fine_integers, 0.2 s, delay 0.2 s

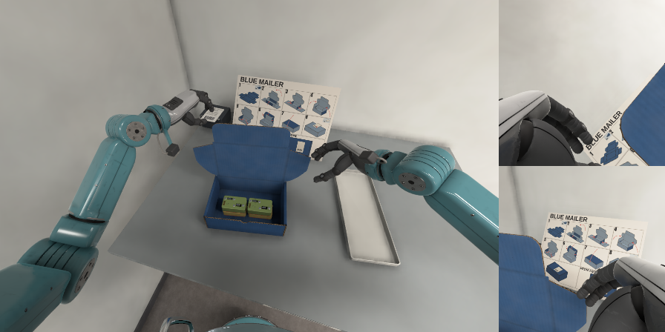R 480 -183 242, 13 64 -75, 99 -17 2, 66, tips 15 6 125, 21 87 126, 4 87 126. L 628 128 305, 58 -36 -73, -59 44 -68, 24, tips 15 -27 125, 21 -66 126, 4 -66 125. Base. Head 0 48. Camera 121 0 645, 67 0 -75, 0 -100 0
48050,-18258,24222,-19744,-16793,-7602,6626,1501,585,12463,2122,8700,12580,423,8722,12557,62849,12793,30469,-11984,23272,-8914,2392,1516,-2742,12462,2125,-6642,12568,403,-6626,12495,0,0,0,16,8409

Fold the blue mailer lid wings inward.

52403,-20621,22032,-17904,-14738,-9941,6664,1489,595,12464,2121,8717,12579,425,8739,12560,61815,5587,34548,-12631,22011,-9878,2404,1532,-2742,12467,2122,-6637,12569,405,-6645,12502,-16,12,-1,19,8410
